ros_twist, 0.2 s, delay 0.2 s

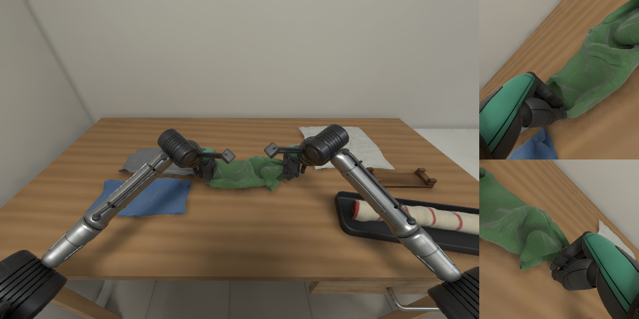R 536 -147 920, 0 0 -100, 100 7 0, 0, tips 14 43 124, 22 52 126, 4 50 125, -12 51 122, -28 52 110. L 548 94 902, 1 0 -100, -99 17 -1, 0, tips 13 -42 125, 19 -53 126, 4 -49 126, -13 -47 122, -28 -49 109. Base. Head 0 35. Camera 129 0 1336, 76 0 -65, 0 -100 0

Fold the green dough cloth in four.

right_twist: {linear: {x: -0.011, y: 0.035, z: 0.002}, angular: {x: 0.00, y: 0.00, z: 0.09}}
right_gripper: {position: 0.028}
right_thumb: {thumb_x: 0.000, thumb_y: -0.080, thumb_z: 0.004}
right_index: {index_x: 0.001, index_y: 0.072, index_z: 0.007}
right_middle: {middle_x: 0.000, middle_y: 0.059, middle_z: 0.001}
right_ring: {ring_x: 0.000, ring_y: 0.068, ring_z: 0.000}
right_little: {little_x: -0.002, little_y: 0.057, little_z: 0.000}
left_twist: {linear: {x: 0.000, y: 0.000, z: 0.000}, angular: {x: 0.00, y: 0.00, z: 0.00}}
left_gripper: {position: 0.000}
left_thumb: {thumb_x: 0.000, thumb_y: 0.000, thumb_z: 0.000}
left_index: {index_x: 0.000, index_y: 0.000, index_z: 0.000}
left_middle: {middle_x: 0.000, middle_y: 0.000, middle_z: 0.000}
left_ring: {ring_x: 0.000, ring_y: 0.000, ring_z: 0.000}
left_little: {little_x: 0.000, little_y: 0.000, little_z: 0.000}
cmd_vel: {linear: {x: 0.000, y: 0.000}, angular: {z: 0.00}}
head: {pan: 0.00, tilt: 0.00}
